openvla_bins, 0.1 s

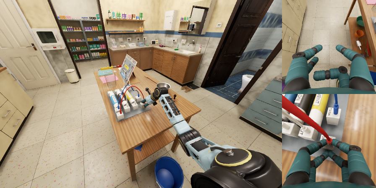R 36 77 780, -41 40 82, 77 -33 55, 7, tips 18 -11 129, 19 13 129, -19 4 130, -19 -6 130. L -566 122 280, -33 27 91, 88 -27 40, 32, tips 19 24 131, 19 -24 131, -19 -37 131, -19 -22 84. Base. Head -29 35. Camera 572, 0 -82 -57

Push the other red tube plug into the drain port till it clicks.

128 128 128 128 128 128 0 128 124 131 128 131 131 128 128 128 128 128 128 128 128 128 128 128 128 74 128 128 128 128 128 128 128 128 128 128 128 128 128 128 128 128 128
